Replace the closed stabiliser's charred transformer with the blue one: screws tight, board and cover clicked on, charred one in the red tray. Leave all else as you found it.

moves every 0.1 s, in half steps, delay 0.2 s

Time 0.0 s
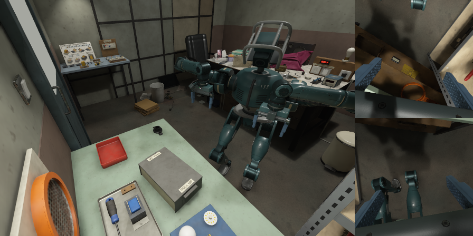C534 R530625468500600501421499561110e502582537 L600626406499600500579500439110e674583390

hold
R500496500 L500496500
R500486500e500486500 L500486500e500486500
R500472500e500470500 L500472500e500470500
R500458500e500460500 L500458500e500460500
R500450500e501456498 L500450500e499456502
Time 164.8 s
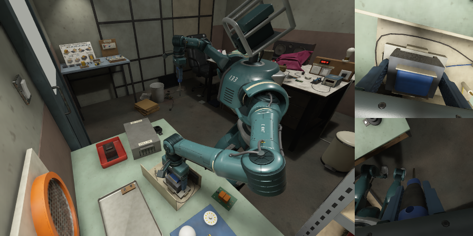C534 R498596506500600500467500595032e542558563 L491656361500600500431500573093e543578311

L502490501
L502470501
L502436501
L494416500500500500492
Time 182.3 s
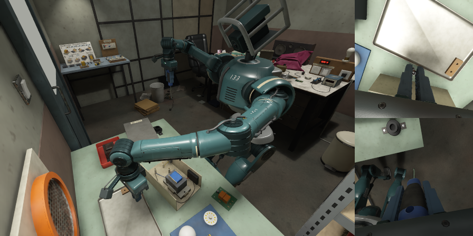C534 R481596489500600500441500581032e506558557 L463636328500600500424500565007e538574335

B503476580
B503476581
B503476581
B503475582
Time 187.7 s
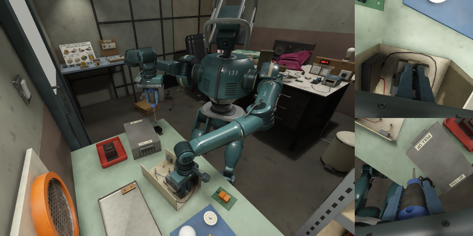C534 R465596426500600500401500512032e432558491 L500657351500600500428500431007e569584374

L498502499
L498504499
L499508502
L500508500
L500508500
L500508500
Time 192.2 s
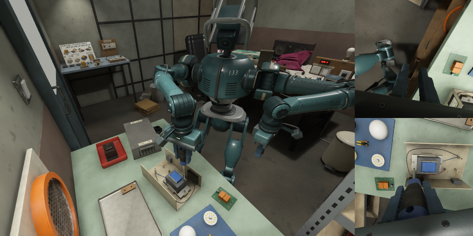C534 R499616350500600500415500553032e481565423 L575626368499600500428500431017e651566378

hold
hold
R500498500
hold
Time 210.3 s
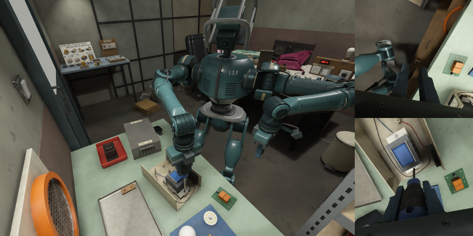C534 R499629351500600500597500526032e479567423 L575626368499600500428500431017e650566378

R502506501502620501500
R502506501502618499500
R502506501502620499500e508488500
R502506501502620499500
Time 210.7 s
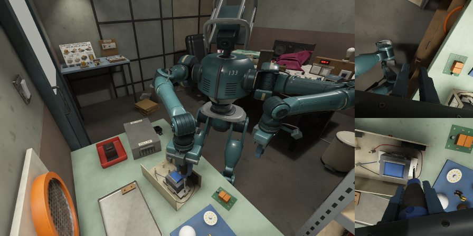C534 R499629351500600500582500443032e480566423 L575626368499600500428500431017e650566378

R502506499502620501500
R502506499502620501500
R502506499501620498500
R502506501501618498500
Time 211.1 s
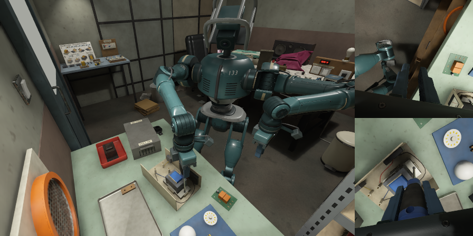C534 R499629351499600500508500400032e482564423 L575626368499600500428500431017e650566378

R502504499501610498500
R502498499500572500500
R502492499500518500500
R500490500501456498500
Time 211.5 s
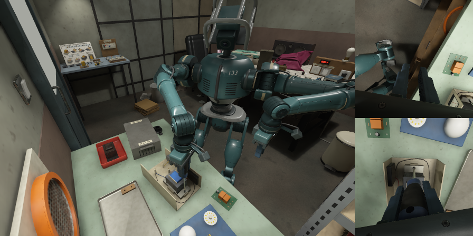C534 R499629351499600500440500420032e483562423 L575626368499600500428500431017e650566378

R500492500499408498500
R499498502498388499500
R499500502498386501500
R500500500498382501500
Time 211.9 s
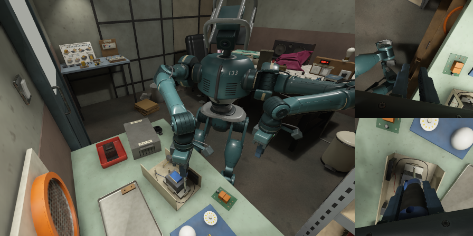C534 R499628351500600500490500400032e482563423 L575626368499600500428500431017e650566378

R498500499499382502500
R498500499500384500500
R500500500498386499500
R499500502498382499500
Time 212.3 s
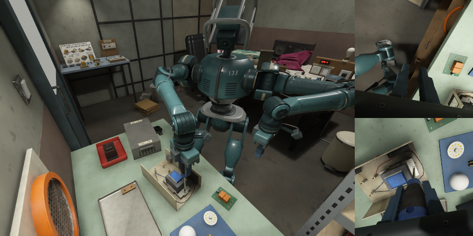C534 R499628351500600500570500429032e481565423 L575626368499600500428500431017e650566378

R499500502498382501500e496500499
R500500500498382501500
R500498500500382500500
R498500499500382500500
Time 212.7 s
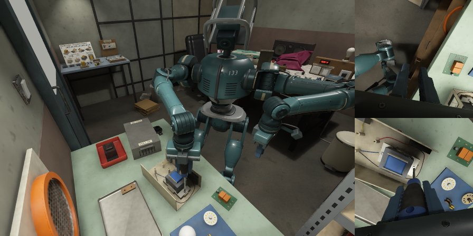C534 R499628351500600499600500508032e479566423 L575626368499600500428500431017e650566378

R501500498498384499500
R500500500498384499500
R500498500499382502500
R498500499499384502500
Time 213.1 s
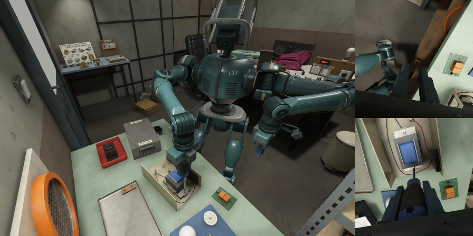C534 R499628351500600500557500582032e479568423 L575626368499600500428500431017e650566378

R501500498498384499500
R500500500498384499500
R500500500500382500500
R500500500499382502500
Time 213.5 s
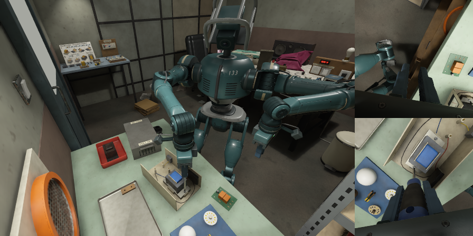C534 R499628350500600500474500597032e478569423 L575626368499600500428500431017e650566378

R502500499498390499500
R500500500500432500500
R498498499500476500500
hold
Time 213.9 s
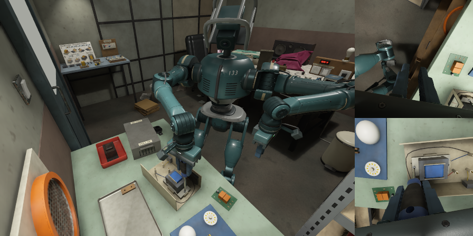C534 R499628350500600500416500555032e479571423 L575626368499600500428500431017e650566378

hold
R500508500
R500516500500508500500
R500514500500548500500e500498500
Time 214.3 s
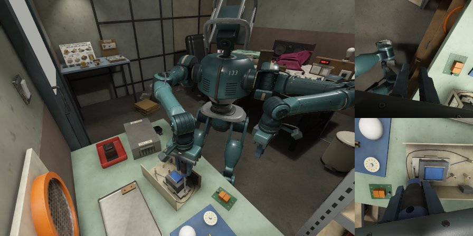C534 R499628350500600500415500553032e479571423 L575626368499600500428500431017e650566378

R500506500502592501500e507490498
R500506500502612501500
R500506500502616501500
R499506502502618501500
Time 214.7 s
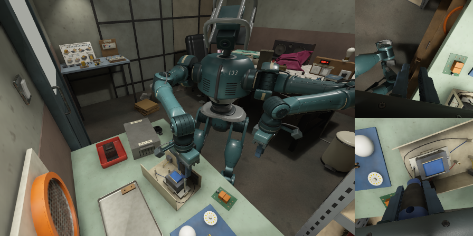C534 R499629350500600500457500590032e479570423 L575626368499600500428500431017e650566378

R499506502502620501500
R499506502502618501500
R501506502502620501500
R501506502502618501500
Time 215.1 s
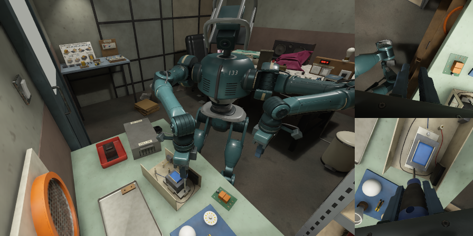C534 R499629351500600500541500591032e479569423 L575626368499600500428500431017e650566378

R501506502502618499500
R502506501502620499500
R502506501502620499500
R504506501502620499500
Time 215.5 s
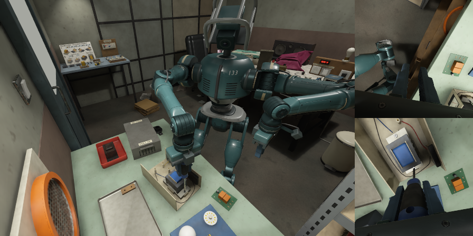C534 R499630351500600500596500527032e479568423 L575626368499600500428500431017e650566377

R504506501502618499500
R504506501502618499500e508486500
R504506499502618499500
R504506499502616499500
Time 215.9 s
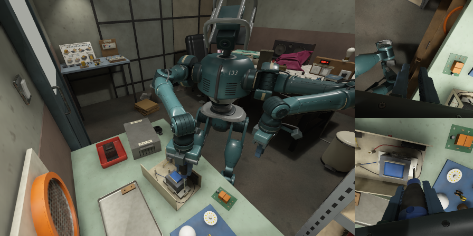C534 R499630351500600500582500442032e480565423 L575626368499600500428500431017e650566377

R504506499501618498500
R502506499501618498500
R502506499501616498500
R502506499501618498500
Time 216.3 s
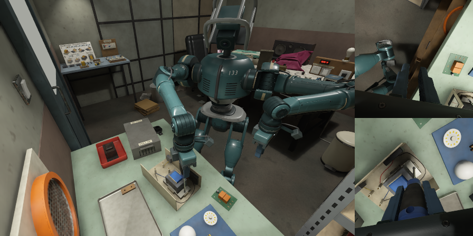C534 R499630351500600500508500400032e482564423 L575626368499600500428500431017e650566378

R502504499501610498500
R502498499501570498500
R502490499500518500500
R502490499500456500500
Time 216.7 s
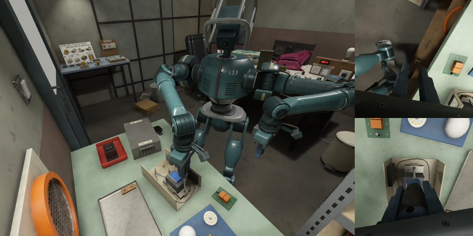C534 R499630351500600500440500420032e483562423 L575626368499600500428500431017e650566378

R500494500498408499500
R499500502498388499500
R499500502498386499500
R500500500499384502500
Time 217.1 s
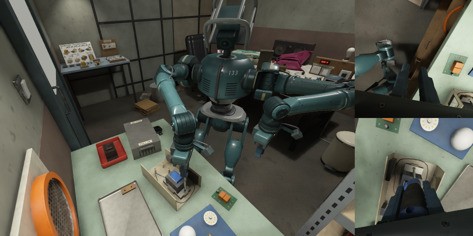C534 R500628351500600500491500400032e481563423 L575626368499600500428500431017e650566378

R500498500499382502500
R500498500498384499500
R498500501498384499500
R498500501498382499500
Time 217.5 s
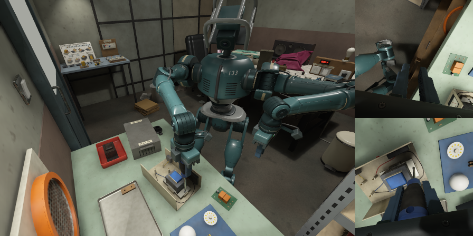C534 R500628351500600500570500429032e480565423 L575626368499600500428500431017e650566378

R500500500499382502500
R500500500499382502500
R500500500498384499500
R498500499498384499500e498498501
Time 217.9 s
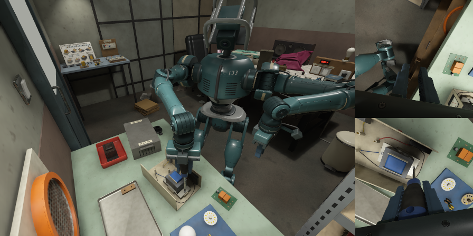C534 R499628351500600500600500509032e480567423 L575626368499600500428500431017e650566378

R498500499498382499500
R500498500499384502500
R498500499499382502500
R499500498500384500500
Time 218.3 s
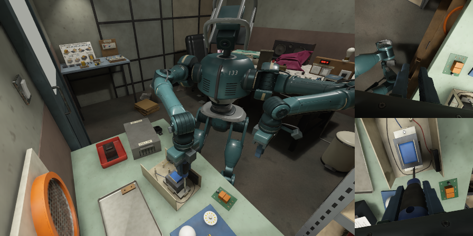C534 R499628351500600500557500582032e479568423 L575626368499600500428500431017e650566378

R501500498498384499500
R502500501498384499500
R500500500500384500500
R500500500500382500500
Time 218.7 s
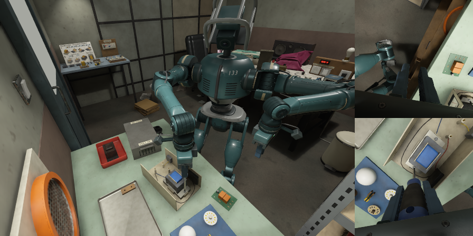C534 R499628350500600500474500597032e479569423 L575626368499600500428500431017e650566378

R501500498498392501500
R500508500498432499500
R500516500500474500500
R500514500
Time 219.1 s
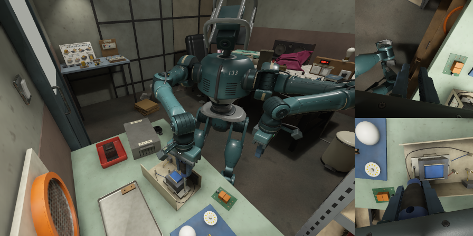C534 R499629350500600500416500554032e478571423 L575626368499600500428500431017e650566378

hold
hold
hold
R500508500500546500500
R498510499502590501500
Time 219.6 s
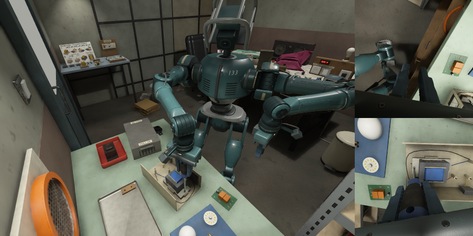C534 R499630350500600500415500553031e479571423 L575626368499600500428500431017e650566377

R498510499502608499500
R500508500502610501500
R499508502502610501500e499492504
R499508502500608500500e498490501
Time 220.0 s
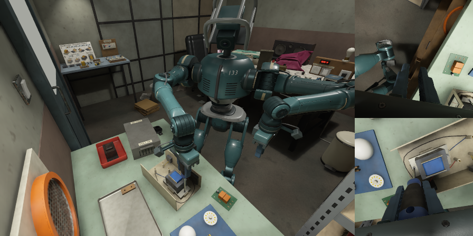C534 R499630350500600500461500592031e479571422 L575626368499600500428500431017e650566378

R499508502502608501500
R500508500502610501500
R501508502502610499500
R501508502502610501500
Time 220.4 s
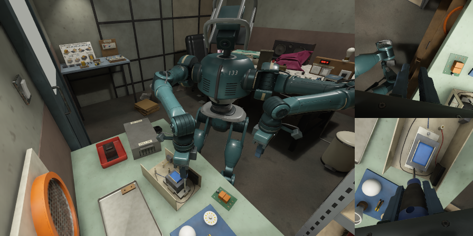C534 R499630350500600500539500592031e479569423 L575626368499600500428500431017e650566378

R501508502502608499500
R502508501502610499500
R502508501502610499500
R504508501502612499500
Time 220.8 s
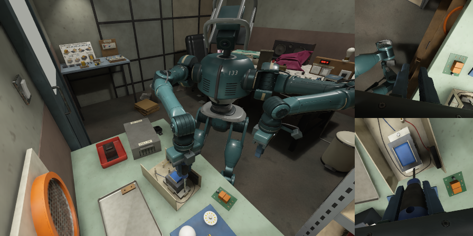C534 R499630351500600500593500536031e479568423 L575626368499600500428500431017e650566378

R504508501502608499500
R504508501502610499500
R504510499502610499500e508490500
R504510499502604499500
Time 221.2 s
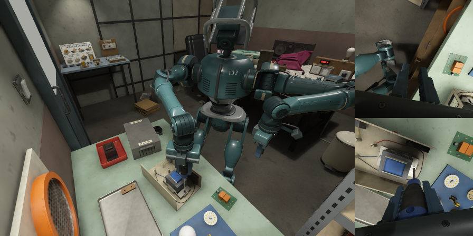C534 R499630351500600500590500457031e480567423 L575626368499600500428500431017e650566378

R500500500500464500500e496508499
hold
hold
hold
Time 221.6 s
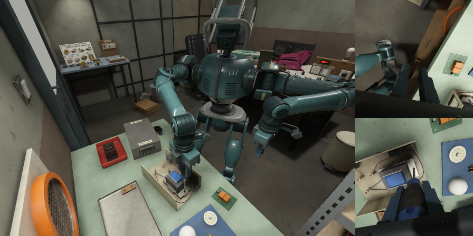C534 R499630351499600500579501439031e480567423 L575626368499600500428500431017e651566378

hold
R500504500500534500500
R500508500500568500500
R501508498500584500500
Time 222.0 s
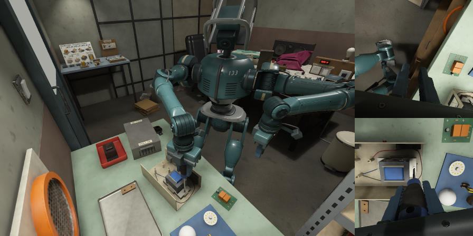C534 R499630351500600500582500443031e480567423 L575626368499600500428500431017e650566378

R501508498502580501500
R501508498500552500500
R500508500500522500500
hold
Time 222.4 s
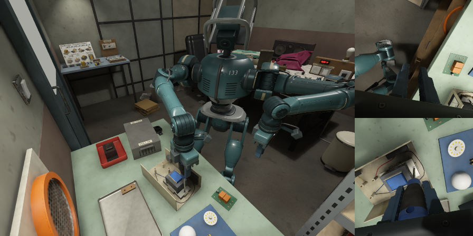C534 R499630351500600500541500409031e481566423 L575626368499600500428500431017e650566378

hold
R499508498500520500500
R499508498501532498500
R499508498500526500500
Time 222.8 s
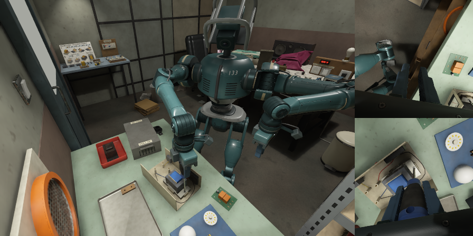C534 R499630351500600500536500407031e481566423 L575626368499600500428500431017e650566378

hold
hold
hold
R500506500500498500500
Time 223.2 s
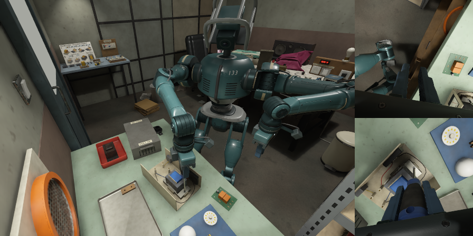C534 R499630351500600500524500403031e481566422 L575626368499600500428500431017e650566378

R500500500500492500500
R500482500500490500500
R498458499
R498420499
R499400502500494500500
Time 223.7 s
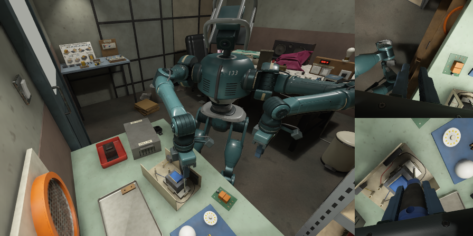C534 R499627351500600500528501404031e481564423 L575626368499600500428500431017e650566378

R494418507498462499500
R489454512500430500500
R484480512500408500500
R484494514500396500500
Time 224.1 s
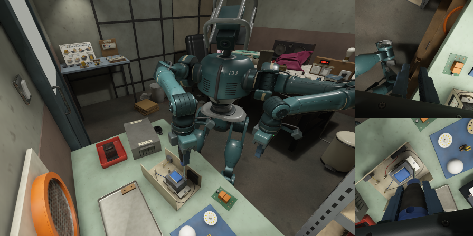C534 R498610351500600500546500411031e481557425 L575626368499600500428500431017e651566378

R481500516500394500500
R481500518500394500500
R481500518498394499500e469496515
R483500516498394499500e471498515
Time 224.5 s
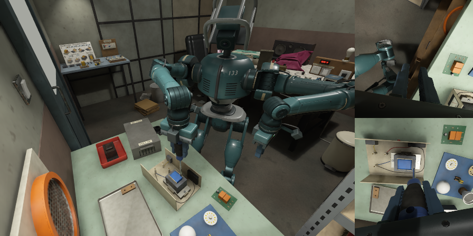C534 R494608355500600501595500468031e475557427 L575626368499600500428500431017e650566378

R483500516500392500500e476502512
R483500516500392500500
R481500516500392500500
R481500516500394500500
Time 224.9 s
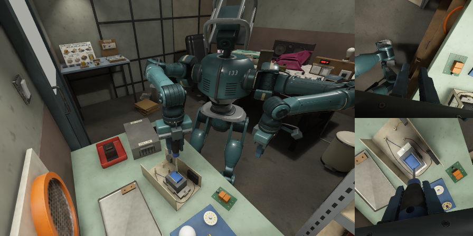C534 R491608358500600500589500546031e469557431 L575626368499600500428500431017e650566378

R481500516500392500500
R481500516498394499500
R483500516500394500500
R481500516500392500500
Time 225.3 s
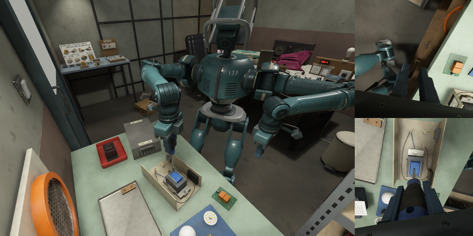C534 R487608362500600500528500596031e463559433 L575626368499600500428500431017e650566378

R481500516500392500500
R481500516498394499500e479498517
R484510514500400500500e482504514
R489524512500416500500
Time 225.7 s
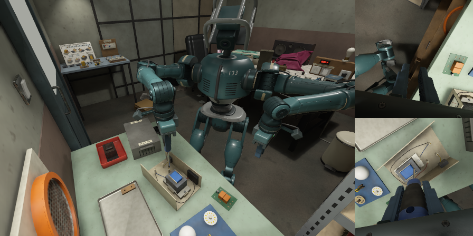C534 R483609365500600500450500587031e459560437 L575626368499600500428500431017e650566378

R492548506500448500500
R495564503
R499556502
R500536500
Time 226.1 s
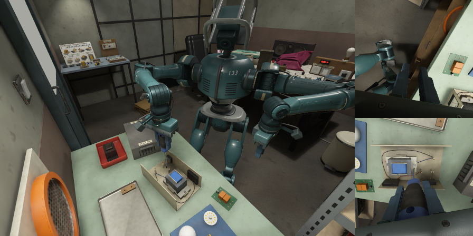C534 R480616367500600500414500552031e455565438 L575626368499600500428500431017e651566378

R500514500
hold
hold
hold
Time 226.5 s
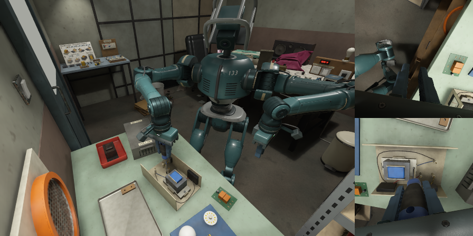C534 R480623368500600500415500552031e455567438 L575626368499600500428500431017e650566378

hold
R507510504
R510522509
R508526508498498499500
R503522503
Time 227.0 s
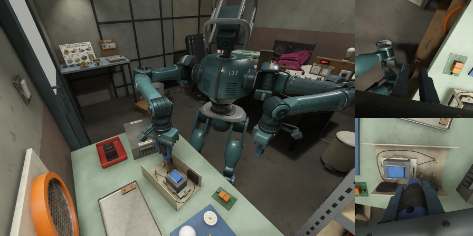C534 R482625369500600500415500552031e454568438 L575626368499600500428500431017e650566378

R501520502500500500500
R502516501500508500500
R500508500500550500500
R500508500502592499500
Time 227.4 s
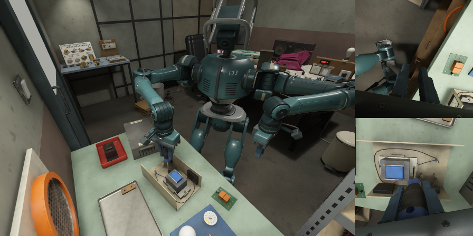C534 R482629369500600500415500553031e454570439 L575626368499600500428500431017e650566377

R500508500502612499500
R500508500502616501500e505490497
R500508500501618498500
R500508500501618498500
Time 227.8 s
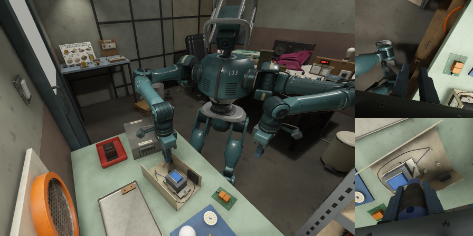C534 R482629369499600500475500597031e454569438 L575626368499600500428500431017e650566377

R500508500501618498500
R500508500502618499500
R500508500501618498500
R500508500501620498500
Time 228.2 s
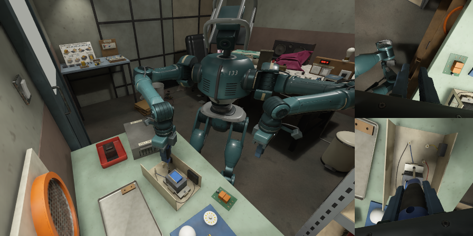C534 R482629369500600500558500581031e454567438 L575626368499600500428500431017e650566378

R500508500501618498500e502488501
R500508500502618499500
R502508501502620501500
R502508501500620500500
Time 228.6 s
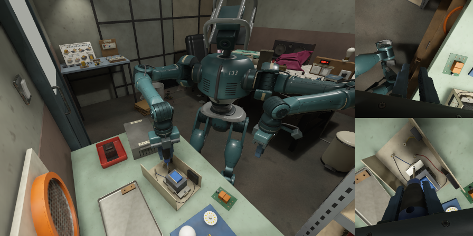C534 R482629369500600500600500507031e455565439 L575626368499600500428500431017e650566378

R502508501501618498500
R500508500501618498500
R501508498502618499500
R502506499502618499500
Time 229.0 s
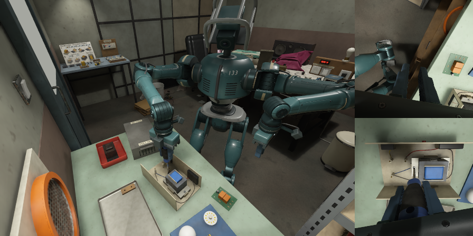C534 R482629369500600500569500428031e455563439 L575626368499600500428500431017e650566378

R502506501500618500500e506482500
R502506501500618500500
R501504498501618498500
R501504498501612498500
